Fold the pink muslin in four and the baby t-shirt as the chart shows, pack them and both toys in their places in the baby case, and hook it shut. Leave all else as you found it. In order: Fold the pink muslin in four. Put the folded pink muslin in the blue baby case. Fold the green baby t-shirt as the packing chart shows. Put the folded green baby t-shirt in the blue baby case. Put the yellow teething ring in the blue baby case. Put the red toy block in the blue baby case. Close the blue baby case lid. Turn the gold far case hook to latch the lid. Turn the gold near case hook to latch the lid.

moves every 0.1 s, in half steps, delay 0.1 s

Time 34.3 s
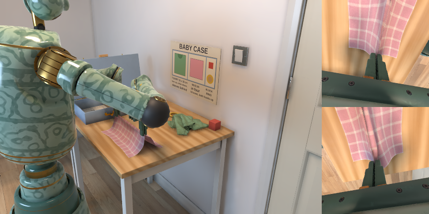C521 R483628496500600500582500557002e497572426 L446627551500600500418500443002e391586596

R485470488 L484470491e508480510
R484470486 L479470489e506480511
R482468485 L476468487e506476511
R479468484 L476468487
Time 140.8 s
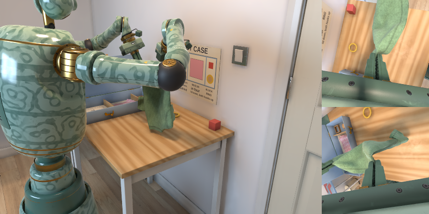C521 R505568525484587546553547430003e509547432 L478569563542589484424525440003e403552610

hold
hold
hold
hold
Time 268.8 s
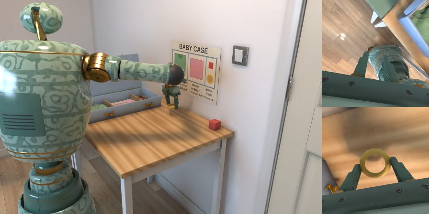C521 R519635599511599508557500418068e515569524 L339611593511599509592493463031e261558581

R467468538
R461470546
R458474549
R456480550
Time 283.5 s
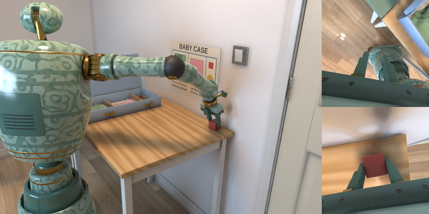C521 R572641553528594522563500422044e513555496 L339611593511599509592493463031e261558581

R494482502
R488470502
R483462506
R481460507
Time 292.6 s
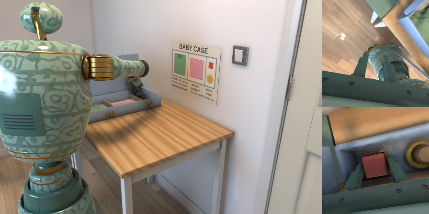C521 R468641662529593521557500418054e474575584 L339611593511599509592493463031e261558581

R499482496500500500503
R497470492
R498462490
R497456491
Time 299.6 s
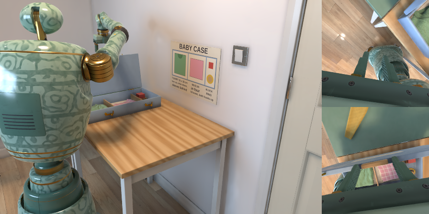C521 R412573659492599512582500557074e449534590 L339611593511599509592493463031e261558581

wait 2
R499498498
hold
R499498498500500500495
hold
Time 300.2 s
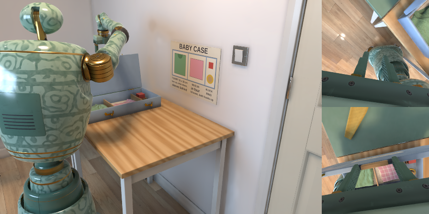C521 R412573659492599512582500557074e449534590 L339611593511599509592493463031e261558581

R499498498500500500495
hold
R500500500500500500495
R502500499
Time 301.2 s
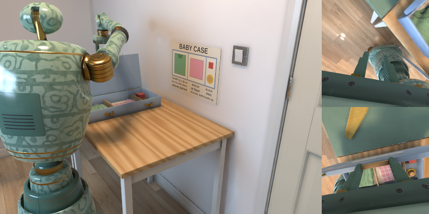C521 R412573658491599512582500557060e450534589 L339611593511599509592493463031e261558581

R517494477503500503500
R518494474505500502500
R520496472506498504500
R520496472506498504500
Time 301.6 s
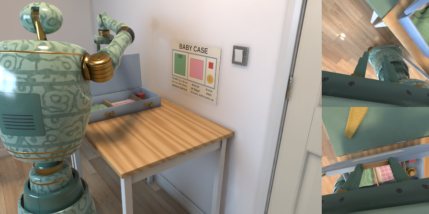C521 R415572654489598515582500557060e461535587 L339611593511599509592493463031e261558581

R523496468506500504500
R524498466506500504500
R524500466506498504500
R525500463506498504500
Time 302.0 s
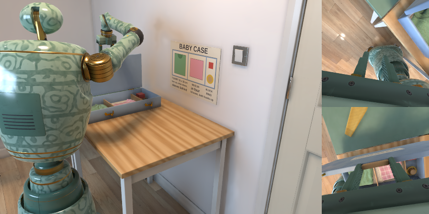C521 R419572648486597520582500557060e472536583 L339611593511599509592493463031e261558581

R525502463506498504500
R527504463506500504500
R527506463506500504500e551524471
R527506463506498506500
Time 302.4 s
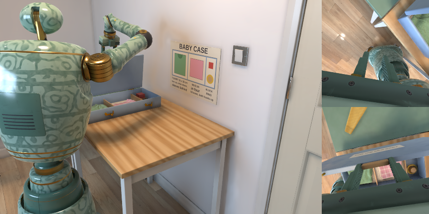C521 R424572640483595524582500557060e483540577 L339611593511599509592493463031e261558581

R525508463506498506500
R525510463508500505500
R526512465506500506500
R526512465506498504500
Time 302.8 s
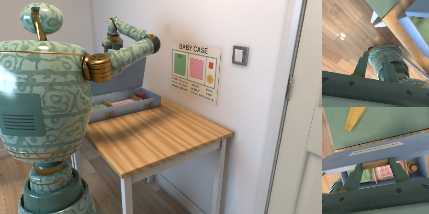C521 R429574633479593530582500557060e493545570 L339611593511599509592493463031e261558581

R523514468506498504500
R523514468506500504500
R521514471506500504500
R518514474506498504500
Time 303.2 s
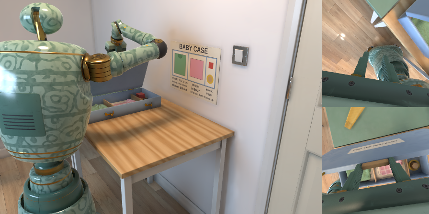C521 R434578626476591534582500557060e500549563 L339611593511599509592493463031e261558581

R517512477506498504500
R515512477506500504500
R514510480
R511508483503498503500
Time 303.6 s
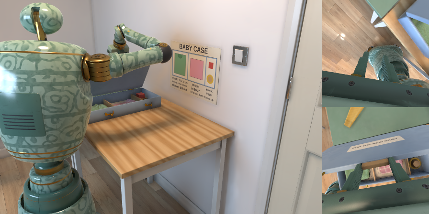C521 R436580622474589537582500557060e504551558 L339611593511599509592493463031e261558581

R507504491
hold
R502496499500500500500
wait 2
R504502494503498501500
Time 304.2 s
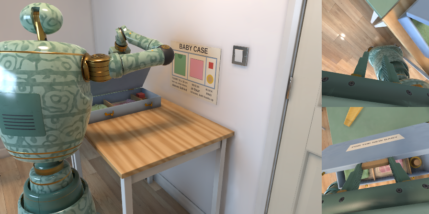C521 R438582620473588538582500557060e506553555 L339611593511599509592493463031e261558581

R509508488503498503500
R511512483503500503500
R513514483503500503500
R513514483505500502500
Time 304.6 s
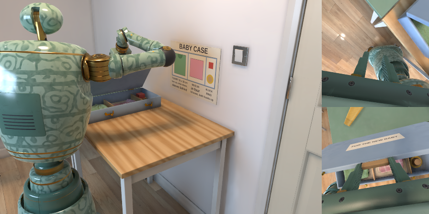C521 R439584618472587540582500557060e508554551 L339611593511599509592493463031e261558581

R514516480506498504500
R514520480506498504500
R515522477506500504500
R515522477506500504500
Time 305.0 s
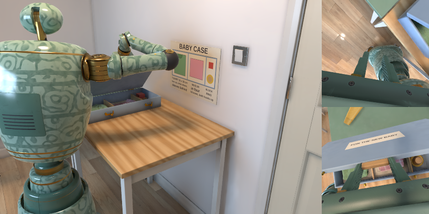C521 R442588614470585544582500557060e512558542 L339611593511599509592493463031e261558581

R515524477506498504500
R515526477506498504500
R515528477506498506500
R513528478506500506500
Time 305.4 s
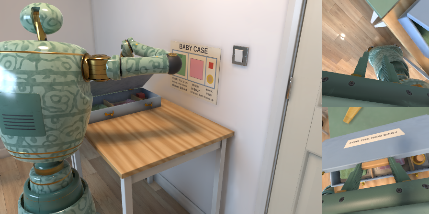C521 R445594609467582548582500557060e515560532 L339611593511599509592493463031e261558581

R513530478506500504500
R513532478506500504500
R512532481506498506500
R512534481506498506500
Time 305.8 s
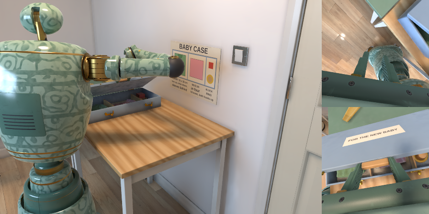C521 R448601605464578552582500557060e516561522 L339611593511599509592493463031e261558581

R510534481506500506500
R509534484506500506500
R509534484506498504500
R507534485504498505500
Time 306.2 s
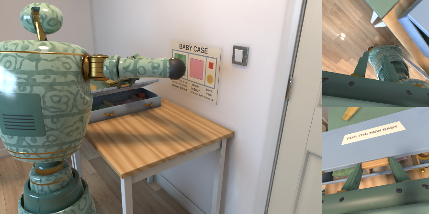C521 R450607603462574555582500557060e516561516 L339611593511599509592493463031e261558581

R506532487504498505500
R504532488506500504500
R505530490506500504500
R503530490504498505500
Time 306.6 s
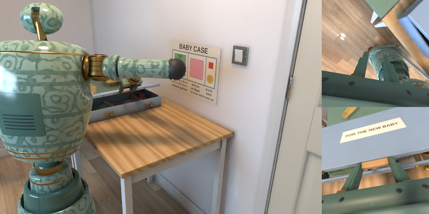C521 R452615600460570559582499557060e516560511 L339611593511599509592493463031e261558581

R503528490504498505500
R502526493504498505500
R502524493503500503500
R501522496503500503500
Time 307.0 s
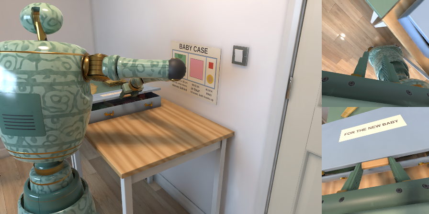C521 R453621599457567561582500557060e516560510 L339611593511599509592493463031e261558581

R501518496
R499510496501498502500
hold
hold
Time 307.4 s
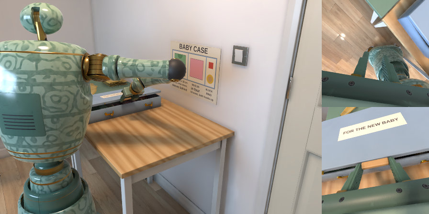C521 R453625598457565562582500557060e516561511 L339611593511599509592493463031e261558581

R499504498
R499508496501500502500
R499510496
R499512496501498502500
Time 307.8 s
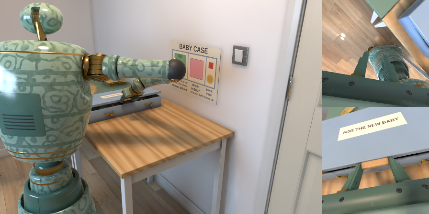C521 R453626598457564563582500557060e516561511 L339611593511599509592493463031e261558581

R499512498501498504500
R499514498503500503500
R499514498
R499514496501500502500
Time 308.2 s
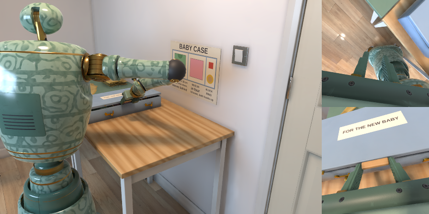C521 R453629598455562564582500557060e516562511 L339611593511599509592493463031e261558581

R499512498
R499510498501500502500
hold
hold
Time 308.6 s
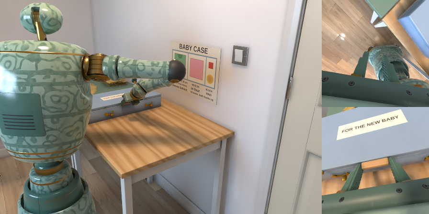C521 R453630598455561565582500557060e516562512 L339611593511599509592493463031e261558581

hold
hold
hold
R499504498498498501510
R499502498498500501506
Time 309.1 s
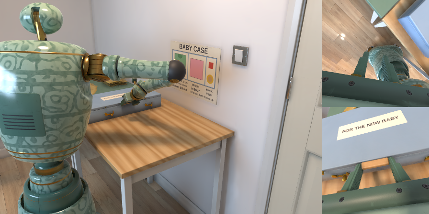C521 R453631598455561565582500557068e516562512 L339611593511599509592493463031e261558581

hold
hold
R499498496500498500506
R502494493
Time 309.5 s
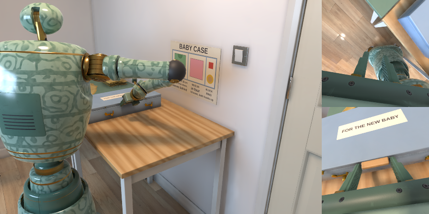C521 R453631598454561564582500557072e516562512 L339611593511599509592493463031e261558581

R507490491
R509488488499500498500
R508488487497500499500
R510488486495500498500
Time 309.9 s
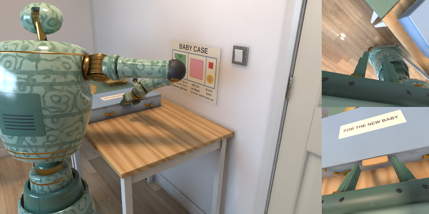C521 R455629596455562564582500558072e516560508 L339611593511599509592493463031e261558581

R512488487495500498500
R511492490494500496500
R506494494
hold
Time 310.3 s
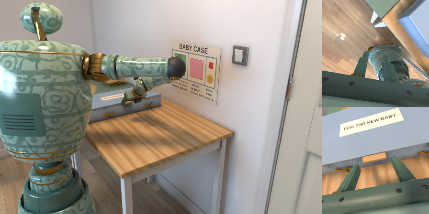C521 R457627594456565562582500558072e515558506 L339611593511599509592493463031e261558581

hold
hold
R507502502497500499496
R515502505494500496500
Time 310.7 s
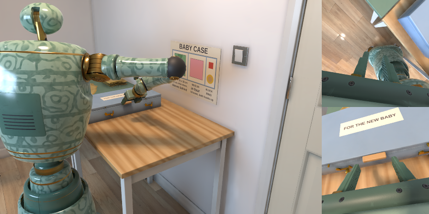C521 R458627594457566561582500558068e515557506 L339611593511599509592493463031e261558581

R523502511494500494495
R529502515494500494500
R537504519492500495496
R542504521492500495500
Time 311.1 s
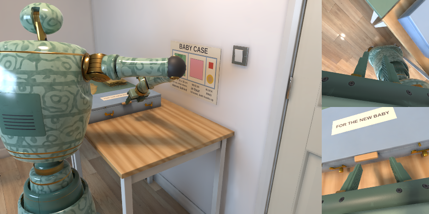C521 R463628597459571558582500557059e516557507 L339611593511599509592493463031e261558581

R543504525491500493495
R544504527491500493500
R544504527492500495496
R544504527492500495500
